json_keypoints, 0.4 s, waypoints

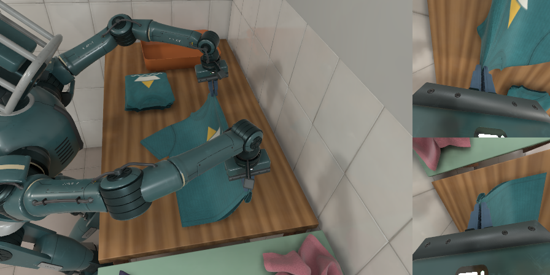R 625 -233 153, 18 0 -98, -98 1 -18, 3. L 625 207 151, 16 0 -99, -99 1 -16, 4. Base. Camera 356 -724 869, 19 68 -70, 98 -20 6
{"right": {"points": [603.6, -232.8, 270.6, 636.6, -232.8, 154.6, 613.8, -232.6, 150.4]}, "left": {"points": [605.4, 206.7, 269.4, 613.2, 206.7, 149.1, 636.6, 206.6, 153.0]}, "base": [0.0, 0.0, 0.000]}

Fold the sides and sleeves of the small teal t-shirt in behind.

{"right": {"points": [595.5, -233.2, 311.1, 634.6, -233.2, 197.2, 614.1, -233.0, 192.1]}, "left": {"points": [598.1, 206.1, 310.1, 615.0, 206.8, 190.9, 635.3, 206.6, 195.6]}}
